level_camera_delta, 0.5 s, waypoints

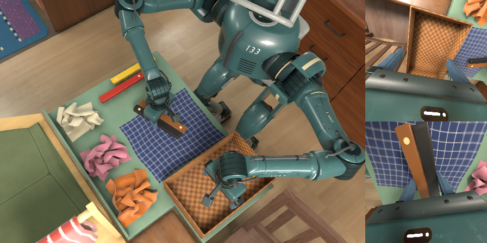R -34 1146 540, 0 100 0, -56 0 -83, 53. L 152 1008 252, 0 100 0, -61 0 80, 110. Base. Camera 1212, 4 91 42, 100 -4 0

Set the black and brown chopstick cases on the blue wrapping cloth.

R518524462500532500494 L500500500
